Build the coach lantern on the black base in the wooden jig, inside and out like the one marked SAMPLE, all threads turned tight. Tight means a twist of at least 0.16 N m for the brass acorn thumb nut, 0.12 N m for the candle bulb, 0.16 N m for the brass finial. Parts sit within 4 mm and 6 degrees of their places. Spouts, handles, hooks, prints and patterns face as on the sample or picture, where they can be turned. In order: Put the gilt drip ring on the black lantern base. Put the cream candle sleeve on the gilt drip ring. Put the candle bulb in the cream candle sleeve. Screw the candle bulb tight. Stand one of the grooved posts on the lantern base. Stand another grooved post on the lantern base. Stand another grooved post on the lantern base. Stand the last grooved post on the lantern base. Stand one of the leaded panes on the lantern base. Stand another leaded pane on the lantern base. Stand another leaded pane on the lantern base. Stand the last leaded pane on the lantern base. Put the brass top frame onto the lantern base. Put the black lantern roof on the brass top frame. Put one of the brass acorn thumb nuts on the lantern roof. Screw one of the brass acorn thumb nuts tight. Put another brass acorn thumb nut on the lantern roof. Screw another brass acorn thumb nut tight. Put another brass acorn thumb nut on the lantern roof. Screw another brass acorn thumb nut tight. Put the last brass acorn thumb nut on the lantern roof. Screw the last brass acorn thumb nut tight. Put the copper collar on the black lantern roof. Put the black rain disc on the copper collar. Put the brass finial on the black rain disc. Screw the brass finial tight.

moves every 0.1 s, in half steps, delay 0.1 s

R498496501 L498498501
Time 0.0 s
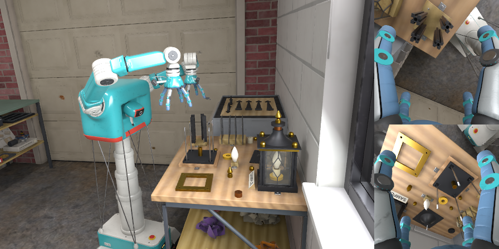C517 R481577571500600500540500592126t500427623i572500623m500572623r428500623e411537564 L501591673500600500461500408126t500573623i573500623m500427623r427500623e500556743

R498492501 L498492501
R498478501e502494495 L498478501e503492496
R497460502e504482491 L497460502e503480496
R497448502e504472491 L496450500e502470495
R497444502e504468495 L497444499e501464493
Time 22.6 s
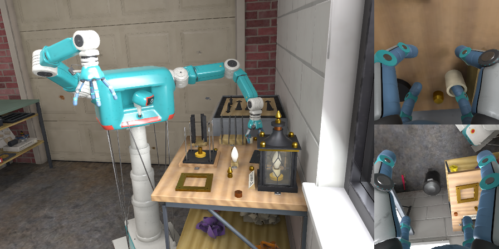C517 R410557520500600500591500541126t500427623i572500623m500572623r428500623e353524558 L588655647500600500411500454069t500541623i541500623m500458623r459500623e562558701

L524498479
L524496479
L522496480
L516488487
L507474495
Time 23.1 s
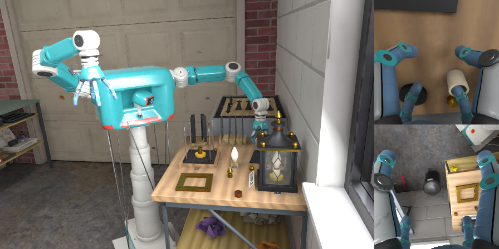C517 R410557520500600500591500541126t500427623i572500623m500572623r428500623e353524558 L594655641500600500411500454069t500541623i541500623m500458623r459500623e563562696

L500462500
L498460501
L498470501
L501484502
hold
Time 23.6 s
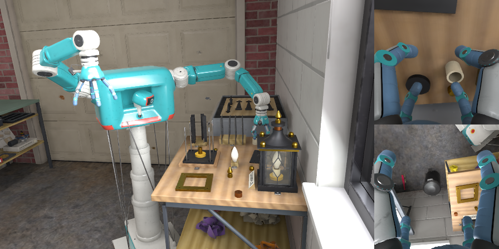C517 R410557520500600500591500541126t500427623i572500623m500572623r428500623e353524558 L594647641500600500411500454069t500541623i541500623m500458623r459500623e563559697

hold
hold
L492498512t500492500i492500500m500508500r508500500
L486498523500498500500t500488500i488500500m500512500r512500500
L478498537499496498500i488500500m500512500
L474498543499496498500t500496499i493500499m500506499r506500499
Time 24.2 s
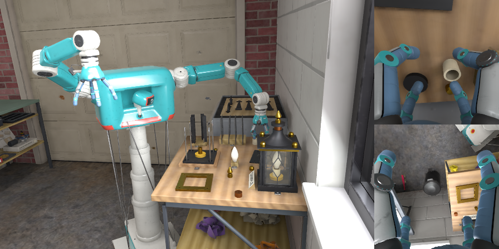C517 R410557519500600500591500541126t500427623i572500623m500572623r428500623e353524558 L593647643500600500411500454058t500535623i536500623m500464623r464500623e563557699

L478498537500496500500t500498500i498500500m500502500r502500500
L486498525501496502500t500496500i494500499m500506499r506500499
L493498514t500489497i485500495m500515495r515500495
Lt500498500i497500500m500503500r503500500
Lt500503501i504500502m500497502r497500502
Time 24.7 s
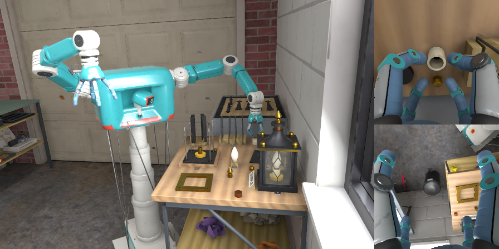C517 R410557520500600500591500541126t500427623i572500623m500572623r428500623e353524558 L588647651500600500413500451038t500526622i525500622m500475622r475500622e561553705

Li508500503
L500498500
Lm500498500r498500500
L500498500
L500498500
L500498500
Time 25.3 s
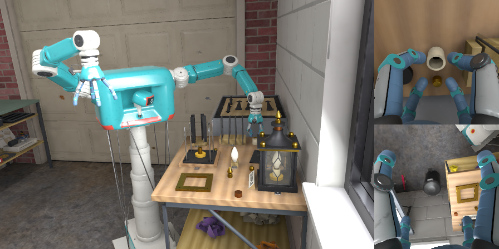C517 R410557520500600500591500541126t500427623i572500623m500572623r428500623e353524558 L588647651500600500413500451044t500529623i529500623m500472623r472500623e561553705

L500498500
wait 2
L499510503
L499522503
L501528502
L501526502
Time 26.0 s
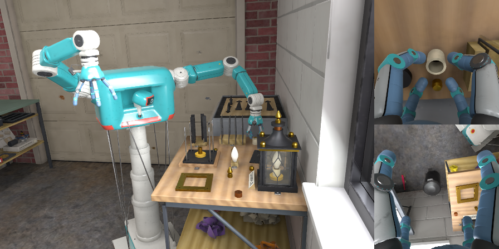C517 R410557520500600500591500541126t500427623i572500623m500572623r428500623e353524558 L588651651500600500413500451044t500529623i529500623m500472623r472500623e561555704

L499522503
L499514503
hold
L498500501
hold
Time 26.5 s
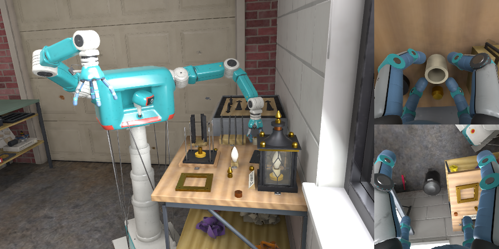C517 R410557520500600500591500541126t500427623i572500623m500572623r428500623e353524558 L588655651500600500413500451044t500529623i529500623m500472623r472500623e562558703

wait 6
Lt500495500i495500500m500505500r505500500
hold
Lt500495500i495500500m500505500
Lt500495500i494500500m500505500r505500500
Lt500495500i495500500m500505500r505500500
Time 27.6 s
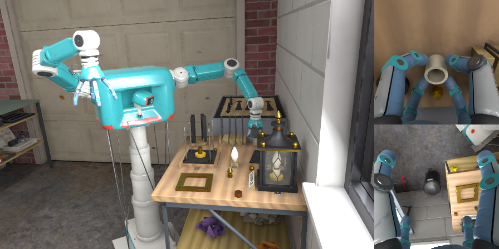C517 R410557520500600500591500541126t500427623i572500623m500572623r428500623e353524558 L588655651500600500413500451034t500524623i524500623m500476623r476500623e562558703

Lt500495500i494500500m500505500r505500500
Lt500495500i494500500m500505500r505500500
Lt500497499i495500498m500505498r504500498
Lt500492496i488500494m500512494r512500494
L499498503t500487493i481500490m500519490r519500490
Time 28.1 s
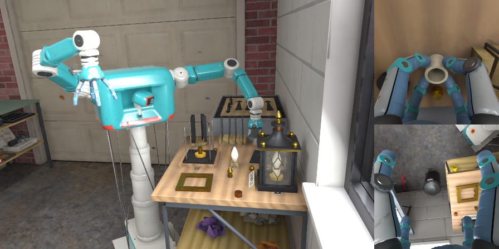C517 R410557520500600500591500541126t500427623i572500623m500572623r428500623e353524558 L588655651500600500413500451027t500520624i520500624m500479624r479500624e562558703

L499488503t500486493i480500489m500520490r520500490
L499470503
L500446500
L500426500
L497418499
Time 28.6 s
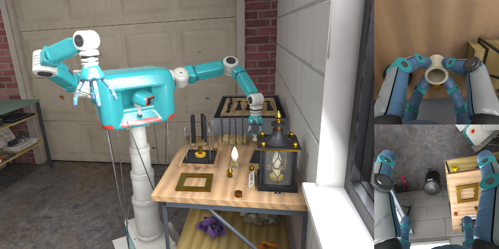C517 R410557520500600500591500541126t500427623i572500623m500572623r428500623e353524558 L588647651500600500413500451025t500519623i519500623m500480623r480500623e561554704

L495420498
L490424497
L485428495
L481432490
L478436488
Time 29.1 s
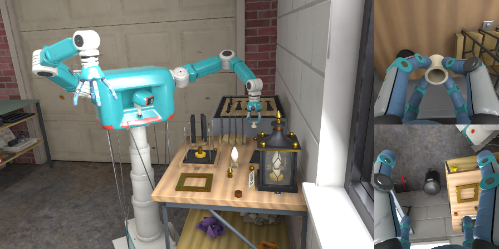C517 R410557520500600500591500541126t500427623i572500623m500572623r428500623e353524558 L586627650500600500413500451025t500519623i519500623m500480623r480500623e558545710

L472442485
L468446485
L465452482
L459456480500498500500
L455460475
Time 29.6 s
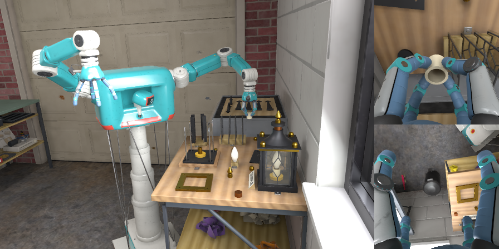C517 R410557520500600500591500541126t500427623i572500623m500572623r428500623e353524558 L578613645500600500413500451025t500519623i519500623m500480623r480500623e556541712

L450464473
L445470471
L442474470
L436478465
L428480462
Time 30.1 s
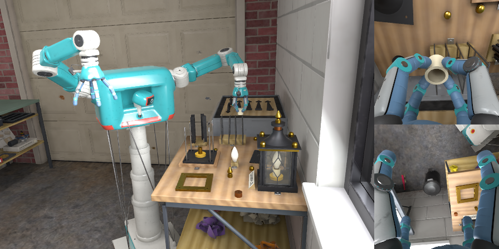C517 R410557520500600500591500541126t500427623i572500623m500572623r428500623e353524558 L563605637500600500413500450025t500519623i519500623m500480623r480500623e557541710

L420482457e516510459
L414484453
L411482450
L414484453
L420486457
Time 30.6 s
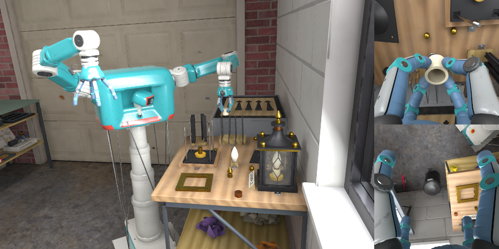C517 R410557519500600500591500541126t500427623i572500623m500572623r428500623e353524558 L541601625500600501413500451025t500519623i519500623m500480623r480500623e561545697

L428490462
L437498467498500501500
L440504470
L446510472e495508439
L450514473e494510442
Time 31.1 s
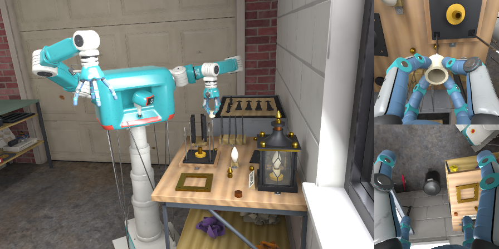C517 R410557520500600500591500541126t500427623i572500623m500572623r428500623e353524558 L523601615500600500413500451025t500519623i519500623m500480623r480500623e563550678

L455518475
L459526480
L465534482
L468538485
L473542487
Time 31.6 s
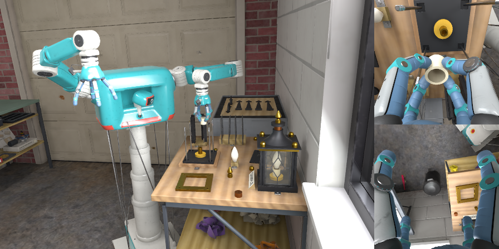C517 R410557520500600500591500541126t500427623i572500623m500572623r428500623e353524558 L512608609500600500413500451025t500519623i519500623m500480623r480500623e561554664

L478548489
L482556492
L485562495
L490564497
L496564500
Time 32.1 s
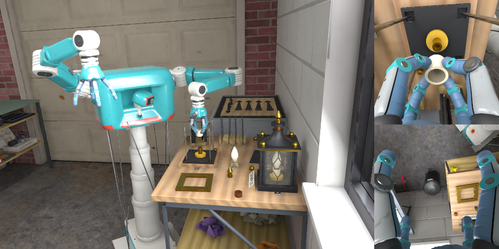C517 R410557519500600500591500541126t500427623i572500623m500572623r428500623e353524558 L507623606500600500413500451025t500519623i519500623m500480623r480500623e559563657

L498556501
L498542501
L498522501
L499508503
hold
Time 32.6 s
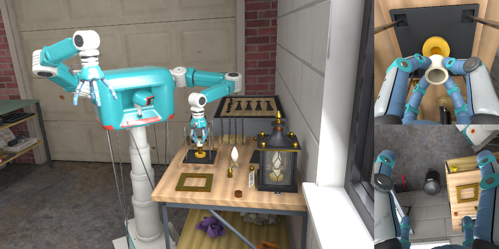C517 R410557519500600500591500541126t500427623i572500623m500572623r428500623e353524558 L507635606500600500413500451025t500519623i519500623m500480623r480500623e558571656

hold
hold
L501502502
L501506502
L501510502
L500508500
